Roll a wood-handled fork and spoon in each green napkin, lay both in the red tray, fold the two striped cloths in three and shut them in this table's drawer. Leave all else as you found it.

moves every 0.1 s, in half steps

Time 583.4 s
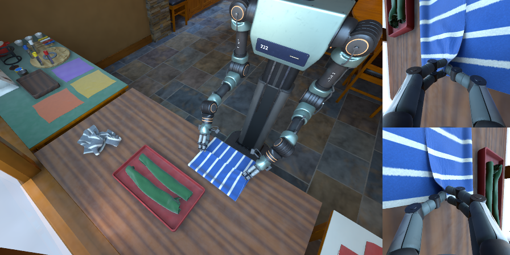C551 R520729393489574434451438439000t500492644i512506645m488509646e574666493 L571729353438575475550561562000t500504642i512494644m488494645e656666428

hold
hold
hold
R501500502
hold
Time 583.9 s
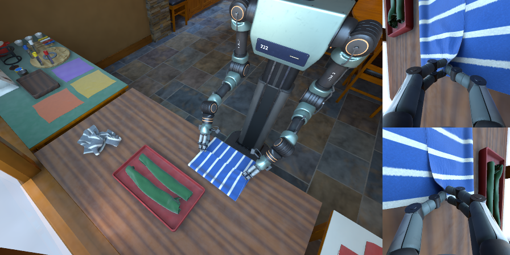C551 R520730394489574434451438439000t500492644i512506645m488509646e574666493 L572729353438575475550561562000t500504642i512494644m488494645e656666428

Rt500516492i500488495m500486494 Lt500489494i500510496m500511495
Rt500509496i500494498m500492497 Lt500496499i500504499m500505499
Rt500498500i500503500m500501500 Lt500506502i500496501m500496501
Rt500495501i500506501m500504501 Lt500509503i500493502m500493502
Rt500494501i500506501 Lt500510503i500493502m500493501
hold
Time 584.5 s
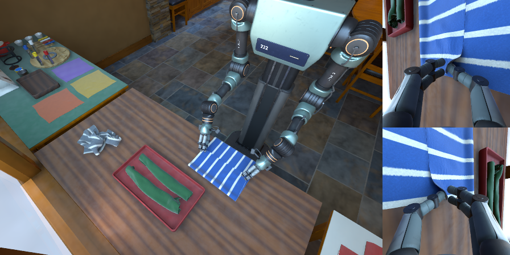C551 R520730394489574434451438439006t500488645i512511646m488511647e574666493 L572729353438575475550561562006t500512645i512489646m488489646e656666428

Rt500496500i500504500m500504500 Lt500505501i500496501m500496501
Rt500498500m500503500 Lt500502500m500498500
Ri500502500 Li500498500
hold
Rt500498500i500503500m500502500 Lt500503500i500498500m500497500
Rm500502500
